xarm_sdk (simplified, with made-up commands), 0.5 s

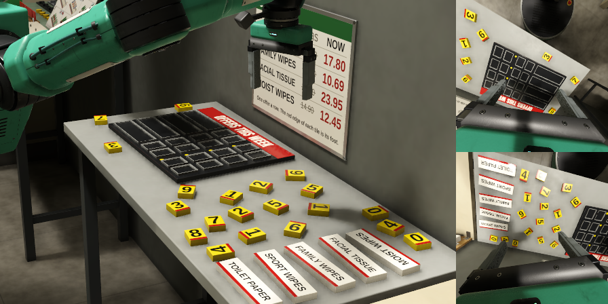R 444 -551 285, 3 -2 -100, -10 100 -2, 110. L 495 -79 281, 0 0 -100, 0 100 0, 110. Base. Camera -606 -1459 695, 66 66 -37, 71 -70 2
right.set_servo_cartesian([443.7, -550.7, 284.6, -178.7, 1.7, -174.5])
right.set_gripper_position(850)
left.set_servo_cartesian([494.8, -79.5, 281.2, 179.9, -0.1, -180.0])
left.set_gripper_position(850)
base.move(0.0, 0.0, 0.0)

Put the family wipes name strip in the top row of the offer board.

right.set_servo_cartesian([414.8, -613.8, 272.5, -176.8, 2.3, -165.9])
left.set_servo_cartesian([494.8, -79.4, 281.2, 179.9, -0.1, -180.0])
